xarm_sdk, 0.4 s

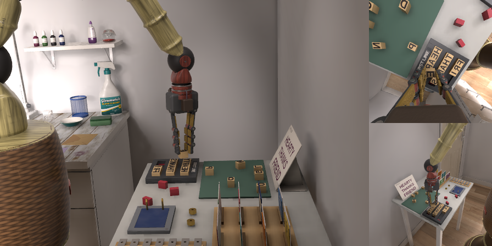R 565 42 86, -3 1 -100, -99 -13 3, 26. Base. Camera 178 -1300 550, 27 92 -27, 95 -30 -6
arm.set_servo_cartesian([565.5, 42.1, 86.3, 178.1, 1.0, -82.3])
arm.set_gripper_position(165)
base.move(0.0, 0.0, 0.0)

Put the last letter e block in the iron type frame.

arm.set_servo_cartesian([495.9, 68.9, 74.3, 175.8, 0.2, -110.7])
arm.set_gripper_position(153)
base.move(0.1, 0.1, 0.0)
